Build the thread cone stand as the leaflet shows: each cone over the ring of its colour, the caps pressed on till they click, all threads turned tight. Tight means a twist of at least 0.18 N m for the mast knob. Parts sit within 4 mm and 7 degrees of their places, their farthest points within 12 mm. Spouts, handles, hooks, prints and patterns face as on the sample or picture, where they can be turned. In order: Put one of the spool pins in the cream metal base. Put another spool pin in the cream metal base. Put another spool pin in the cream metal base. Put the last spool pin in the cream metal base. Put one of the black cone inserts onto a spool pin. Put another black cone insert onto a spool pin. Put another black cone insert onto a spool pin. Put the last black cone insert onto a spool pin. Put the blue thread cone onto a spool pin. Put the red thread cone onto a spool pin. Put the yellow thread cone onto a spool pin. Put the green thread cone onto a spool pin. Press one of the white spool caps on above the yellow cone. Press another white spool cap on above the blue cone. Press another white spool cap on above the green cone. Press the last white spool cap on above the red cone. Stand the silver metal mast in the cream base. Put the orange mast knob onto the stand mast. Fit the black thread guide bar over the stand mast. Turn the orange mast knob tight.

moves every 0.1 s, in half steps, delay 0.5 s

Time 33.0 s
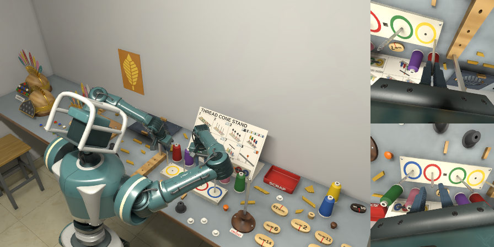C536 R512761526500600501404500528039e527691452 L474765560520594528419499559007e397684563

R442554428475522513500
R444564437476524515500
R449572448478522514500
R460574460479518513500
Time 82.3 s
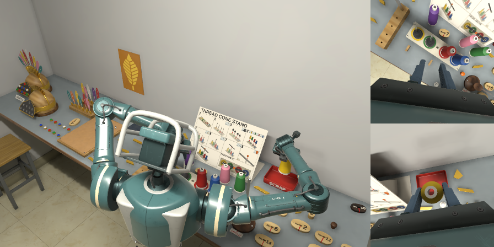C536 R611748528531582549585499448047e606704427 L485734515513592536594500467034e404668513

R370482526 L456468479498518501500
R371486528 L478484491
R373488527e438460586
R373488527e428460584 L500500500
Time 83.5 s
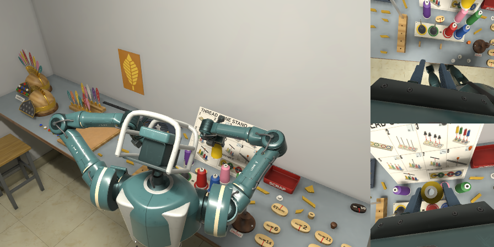C536 R527739543528582550588499452047e571681477 L459714502527592529573500432034e372677501

R386512531502498499500
R412514525
R444516518
R476512510
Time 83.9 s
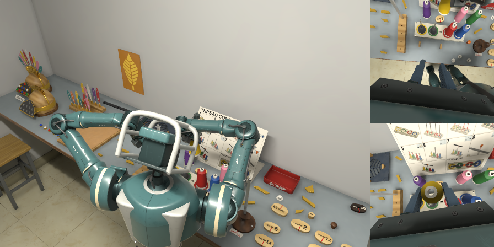C536 R499740550528582550588500452047e547682489 L459714503526592529573500432034e372677501

R493504504
hold
hold
R499520498498500501500
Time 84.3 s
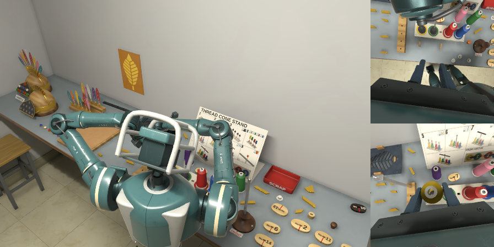C536 R477743555528582550588500452047e528687494 L459714503527592529573500432034e372677501

R498544496497500499500
R497568499
R497580499497500499500
R499588498
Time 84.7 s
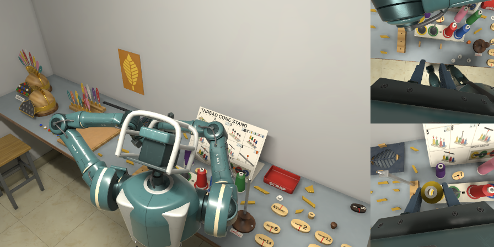C536 R475744556527582551588500453047e527688494 L459714503527592529573500432034e372677501

R500588500
R502576499e490532507
R500564500
R500546500
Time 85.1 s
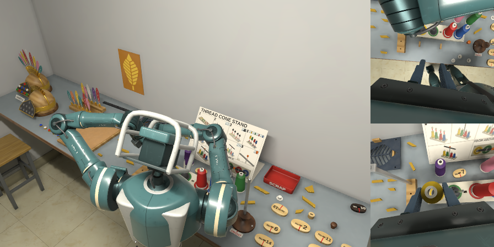C536 R475757556528583549588499452047e526694496 L459714503527592529573500432034e372677501

R500532500
R500514500
hold
hold
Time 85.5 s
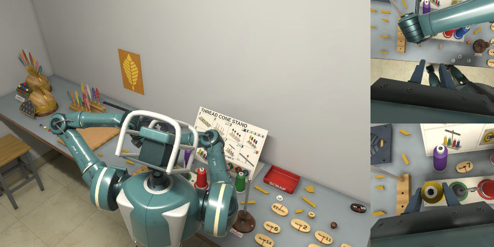C536 R475775556528583549588499452047e524702498 L459714503527592529573500432034e372677501

R500500500500500500500
hold
hold
hold
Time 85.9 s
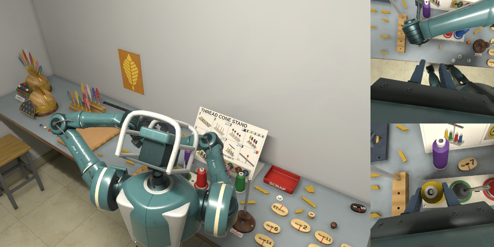C536 R475777556528583549588499452047e523704498 L459714502527592529573500432034e372677501

R500500500500500500511
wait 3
R500500500500500500507
R500482500
R500458500
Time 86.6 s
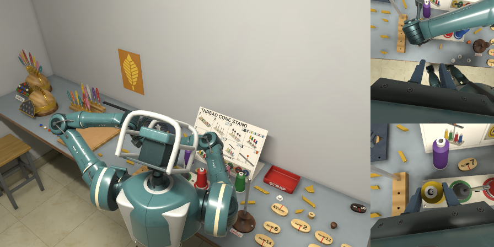C536 R475777556528583549588499452052e523704498 L459714503527592529573500432034e372677501

R502438499498498501500
R505428497498496501503
R529434490498494501500
R557450481495490503500
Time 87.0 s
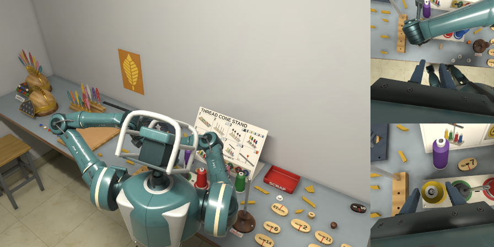C536 R475777556528583549588499452065e523703498 L459714503527592529573500432034e372677501

R588472475493486504500
R607488468491482504500
R616500463490480503500
R617508462490480503500
